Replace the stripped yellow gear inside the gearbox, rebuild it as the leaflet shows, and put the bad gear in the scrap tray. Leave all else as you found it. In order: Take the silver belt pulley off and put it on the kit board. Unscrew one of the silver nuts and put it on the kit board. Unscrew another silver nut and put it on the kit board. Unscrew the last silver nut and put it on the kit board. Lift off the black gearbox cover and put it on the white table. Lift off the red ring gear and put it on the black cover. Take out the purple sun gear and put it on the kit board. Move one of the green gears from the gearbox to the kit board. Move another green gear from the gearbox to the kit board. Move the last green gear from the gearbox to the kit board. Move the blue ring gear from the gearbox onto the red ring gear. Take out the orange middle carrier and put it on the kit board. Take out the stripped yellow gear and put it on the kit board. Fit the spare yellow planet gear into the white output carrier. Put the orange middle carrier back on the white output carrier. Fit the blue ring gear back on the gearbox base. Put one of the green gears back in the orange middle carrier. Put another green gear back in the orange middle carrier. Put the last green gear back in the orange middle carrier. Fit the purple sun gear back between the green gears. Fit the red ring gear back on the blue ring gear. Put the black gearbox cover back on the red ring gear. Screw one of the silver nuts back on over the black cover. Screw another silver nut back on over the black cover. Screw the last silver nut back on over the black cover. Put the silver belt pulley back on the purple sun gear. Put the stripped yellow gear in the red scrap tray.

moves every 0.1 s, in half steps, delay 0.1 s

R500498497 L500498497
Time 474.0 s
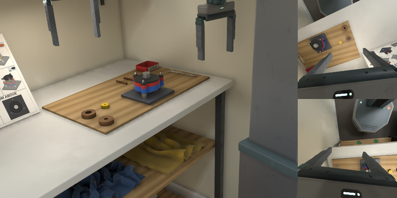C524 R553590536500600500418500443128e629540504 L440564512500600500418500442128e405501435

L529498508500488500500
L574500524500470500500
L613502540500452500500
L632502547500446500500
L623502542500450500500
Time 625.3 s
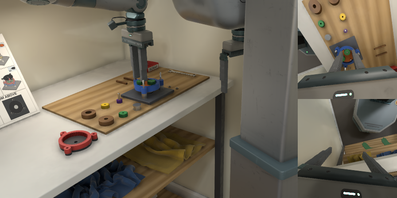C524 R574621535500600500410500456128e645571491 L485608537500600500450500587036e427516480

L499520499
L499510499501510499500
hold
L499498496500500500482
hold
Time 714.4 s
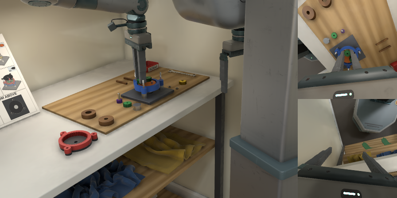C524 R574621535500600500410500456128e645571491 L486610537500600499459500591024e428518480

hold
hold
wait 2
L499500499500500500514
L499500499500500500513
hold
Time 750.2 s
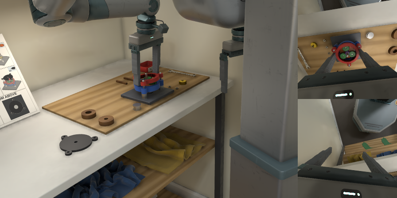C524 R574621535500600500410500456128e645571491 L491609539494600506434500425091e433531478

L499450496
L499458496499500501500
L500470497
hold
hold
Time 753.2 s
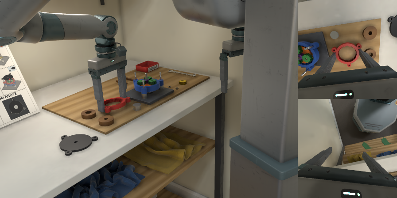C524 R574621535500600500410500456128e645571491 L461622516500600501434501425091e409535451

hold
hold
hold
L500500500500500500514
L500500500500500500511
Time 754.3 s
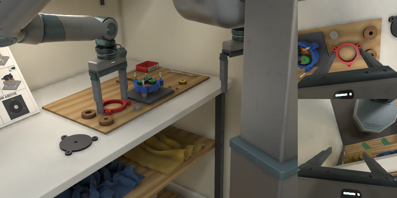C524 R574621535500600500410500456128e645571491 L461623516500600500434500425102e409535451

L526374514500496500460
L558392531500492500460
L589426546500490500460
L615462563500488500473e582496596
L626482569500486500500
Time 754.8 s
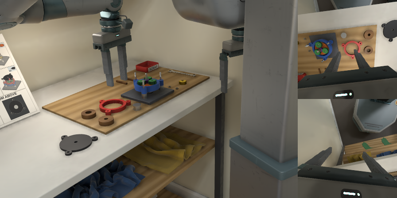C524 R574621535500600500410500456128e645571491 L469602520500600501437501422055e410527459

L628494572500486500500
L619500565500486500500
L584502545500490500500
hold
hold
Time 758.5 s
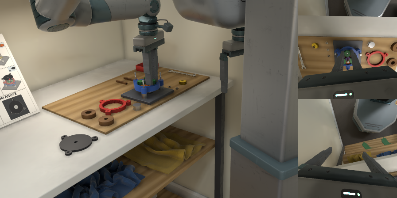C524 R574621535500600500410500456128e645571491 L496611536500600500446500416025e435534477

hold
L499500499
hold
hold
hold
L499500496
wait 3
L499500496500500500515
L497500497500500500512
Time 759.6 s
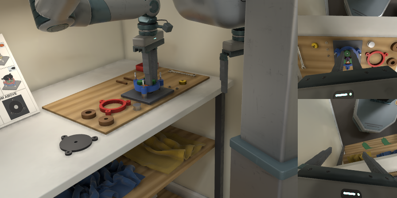C524 R574621535500600500410500456128e645571491 L495611536500600500446500416025e435534477

hold
L499496499
L500474497
L500436497
L500416497
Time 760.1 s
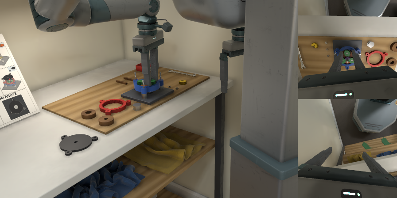C524 R574621535500600500410500456128e645571491 L495610535500600500446500416037e434534476

L499428499
L485458489500502500500e480474499
L457482474500506500500
L426496454500510500540
L395502436500514500540
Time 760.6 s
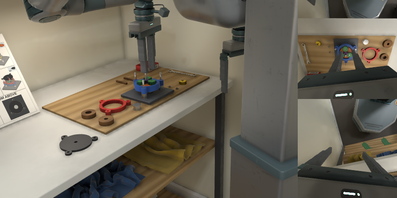C524 R574621535500600500410500456128e645571491 L492599534500600501445500417039e430528477

L379506424499514499540
L370508421499516499524e398486404
L387532430499514499500e418496410
L416570447500510500500e451516428
L448596464499506501500
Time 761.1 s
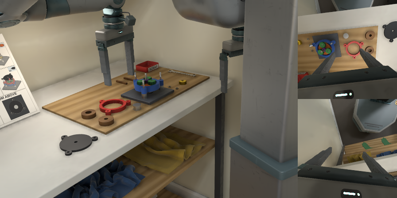C524 R574621535500600500410500456128e645571491 L467602519501600501436501423102e410526459

L466594477499504501500
L479568486
L488536492
hold
hold
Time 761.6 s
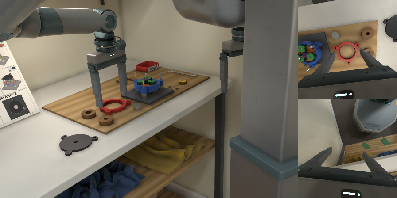C524 R574621535500600500410500456128e645571491 L461618515500600500434500425102e408532451

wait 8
L501498499
hold
hold
L500512500500502500500
L500526500
L500532500
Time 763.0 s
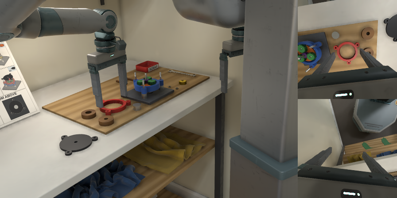C524 R574621535500600500410500456128e645571491 L461618516500600500434500425102e408533451

L499528499
L499516499
L500508497
hold
hold
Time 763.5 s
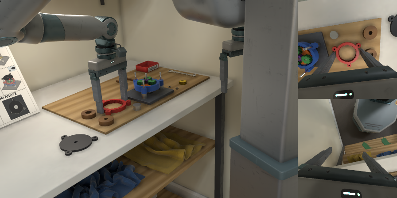C524 R574621535500600500410500456128e645571491 L461623516500600500434500425102e410535451

L501498499500500500485
hold
hold
L499498499
hold
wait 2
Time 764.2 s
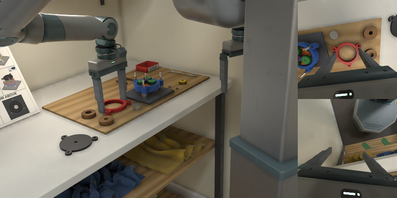C524 R574621535500600500410500456128e645571491 L461623516500600500434500425091e410535451

L500466497
L503434500e485466508
L512404508e486454521
L528396518500500500500e497452535
L548400535e517460555
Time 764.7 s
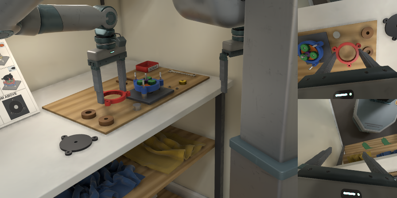C524 R574621535500600500410500456128e645571491 L462613517500600501434501425091e408531452

L569412551e541466574
L590440569e568480589
L605468580e589492597
L612488584
L604498578
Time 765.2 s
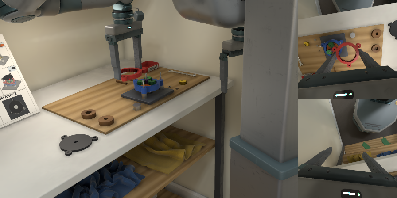C524 R574621535500600500410500456128e645571491 L479599530500600500434500425091e417525467

L575510556
L542520532
L514520509
L503512500
hold
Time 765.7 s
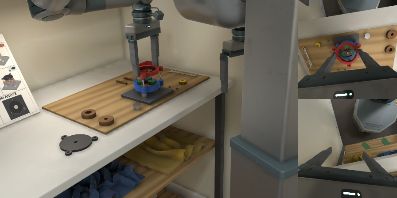C524 R574621535500600500410500456128e645571491 L491602539500600500434500425091e432527478

hold
hold
hold
hold
hold
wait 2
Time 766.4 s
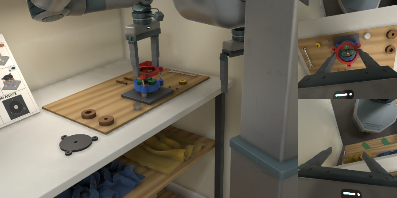C524 R574621535500600500410500456128e645571491 L491602539500600500433500425091e432527478

hold
L497498497500498500500
L499500496
L497502494
L499504496
L497506497
L499510499
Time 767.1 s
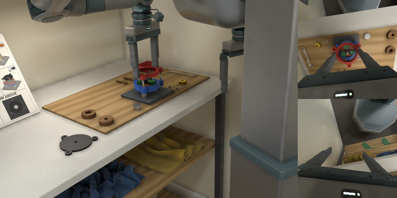C524 R574621535500600500410500456128e645571491 L491603539500600500434500425091e432528478

L499512499
L500512497
L500512497
L500510497
L500512497
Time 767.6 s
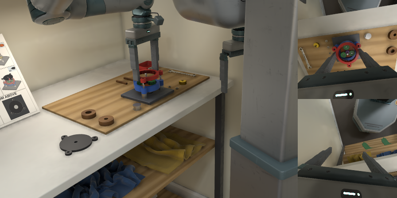C524 R574621535500600500410500456128e645571491 L491606539500600500434500425091e432529478

L500512497
L500512497
L500512497
L500512497
L500512497
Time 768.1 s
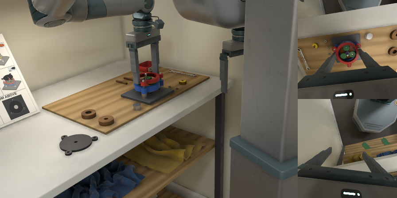C524 R574621535500600500410500456128e645571491 L491609539500600500434500425091e433531477

L500510497
L499510496
hold
L500504497
L500500497
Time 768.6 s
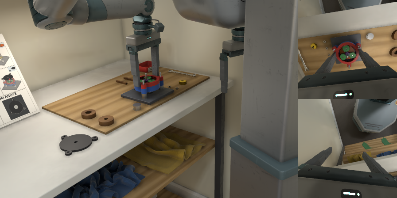C524 R574621535500600500410500456128e645571491 L491611539500600500434500425091e434532477

hold
hold
L500500497501500499514
L500500497501500499511
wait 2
L499474499e495482507
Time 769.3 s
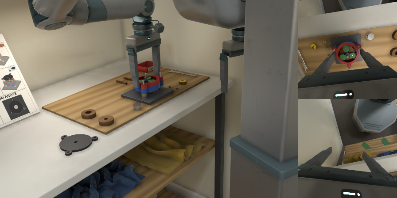C524 R574621535500600500410500456128e645571491 L491611539500600501434501425102e433532477

L499430499e487460512
L499410499
L497426497
L484462474
L460488439
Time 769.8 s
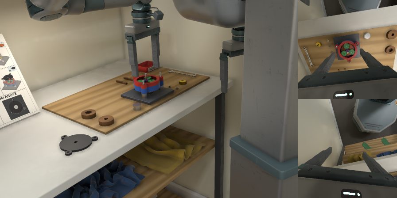C524 R574621535500600500410500456128e645571491 L491600539501600501434501425102e431526478

L434502401
L416508376500498500500e401508406
L410516363e397506394
L408524361
L410534363
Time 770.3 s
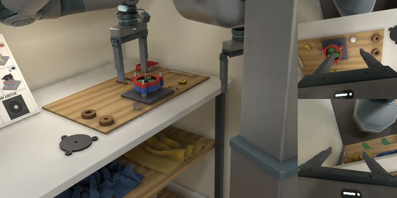C524 R574621535500600500410500456128e645571491 L479600520500600502435501424102e414527464

L410538363497500500500
L410540363
L411542362e431494360
L410542363e437486354
L411542364e446478355
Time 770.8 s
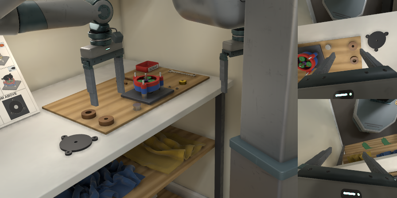C524 R574621535500600500410500456128e645571491 L459608492500600501435501424102e397528435

L414540367e454474355
L418538372
L432530397
L458520433
L481516471
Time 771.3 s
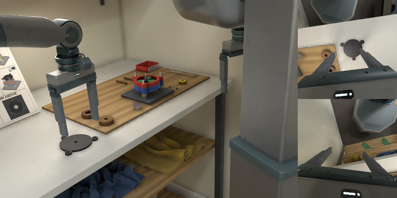C524 R574621535500600500410500456128e645571491 L441616465500600501435501424102e387523405

L498524491
L501528499
L501520499
hold
hold
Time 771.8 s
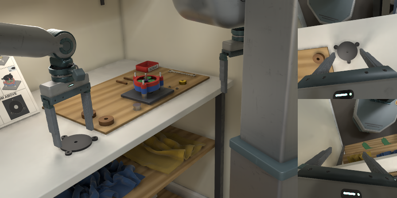C524 R574621535500600500410500456128e645571491 L439621462500600500435501424102e387524401

hold
hold
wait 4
L501514499
L503528500
L501530499
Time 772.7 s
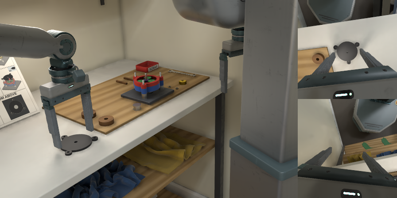C524 R574621535500600500410500456128e645571491 L439622462500600501435501424102e387524401

hold
hold
hold
L501498499500502500485
hold
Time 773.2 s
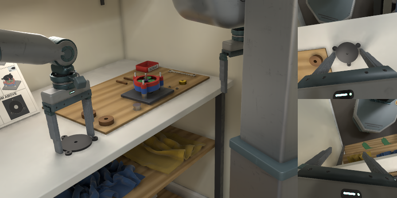C524 R574621535500600500410500456128e645571491 L439626462500600500435501424102e388526401

hold
hold
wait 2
L501458499
L503424500e486464499
L505422506
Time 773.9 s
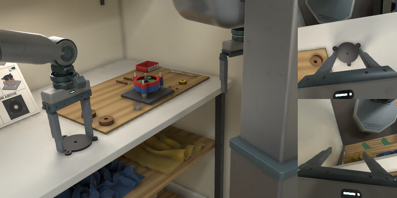C524 R574621535500600500410500456128e645571491 L439625462501600500434501425091e388526401

L513450518
L539470554
L565470595
L585462628e539530652
L593458637e550526661
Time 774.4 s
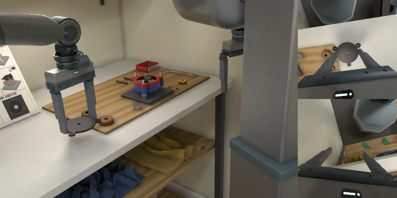C524 R574621535500600500410500456128e645571491 L444613469501600500434501425091e388524409

L594458639e559516663
L595458636e567510656
L595458636503500500500
L595458636
L596460637
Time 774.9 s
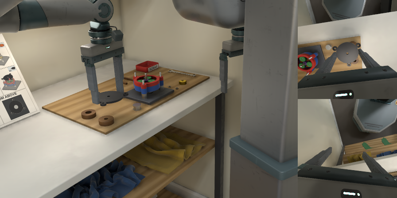C524 R574621535500600500410500456128e645571491 L463605498500600500434500425091e400527443

L594466639
L593476637e606490625
L590488631e610490614
L577502611
L559512585
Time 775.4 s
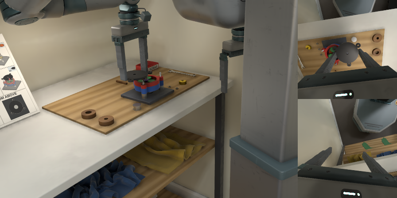C524 R574621535500600500410500456128e645571491 L483599527500600500434500425091e421526470

L532512550
L513508520
hold
hold
hold
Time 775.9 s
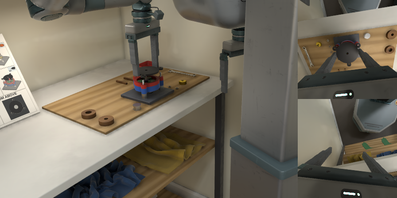C524 R574621535500600500410500456128e645571491 L491601539500600501434501425091e431527478

hold
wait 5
L497498497
hold
hold
L497498497500498500500
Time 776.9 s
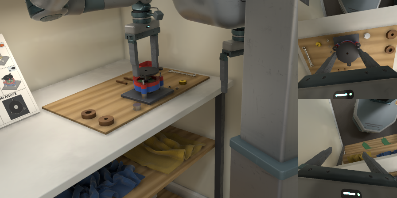C524 R574621535500600500410500456128e645571491 L491601539500600501434501425091e431527478

L496500498
L496502498
L499504499
L499506499
L500506497
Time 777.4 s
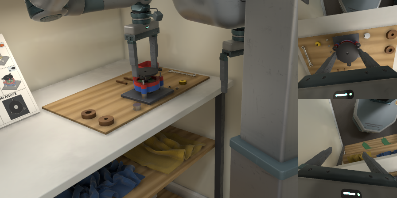C524 R574621535500600500410500456128e645571491 L491602539500600501435501424091e431527478

L500506497
hold
hold
L500498497
L500498497499500501500
L502498496
